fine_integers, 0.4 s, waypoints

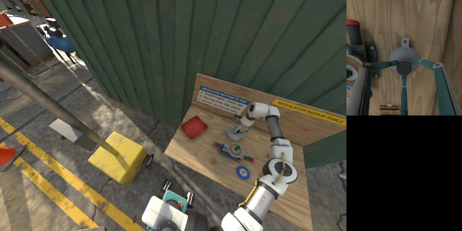R 739 -263 88, -1 0 -100, 85 -53 -1, 34, tips 0 -24 198, 20 11 198, -20 11 198. Base. Camera 121 23 944, 52 25 -82, 42 -91 -1
73887,-26254,8750,-27440,-15143,158,3403,0,-2370,19793,2037,1149,19838,-2023,1128,19811,0,0,0

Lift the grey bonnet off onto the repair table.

73987,-26236,5189,-27474,-15152,59,1922,0,-598,19260,-88,-298,19032,88,-102,18970,9,4,0
